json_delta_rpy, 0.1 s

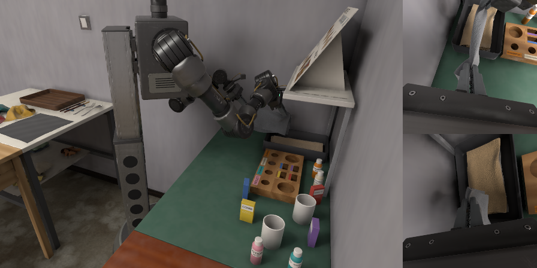R 627 -36 182, 59 -2 -81, -47 -82 -32, 4. L 477 74 186, 64 -30 -71, -53 -84 -12, 4. Base. Camera -27 -1111 668, 19 87 -45, 98 -21 1

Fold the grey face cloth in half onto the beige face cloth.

{"right": {"position": {"x": 0.1, "y": -0.5, "z": 0.1}, "grip": 0.00}, "left": {"grip": 0.00}, "base": {"forward": -0.2, "left": 0.0, "turn_left": 0.0}}
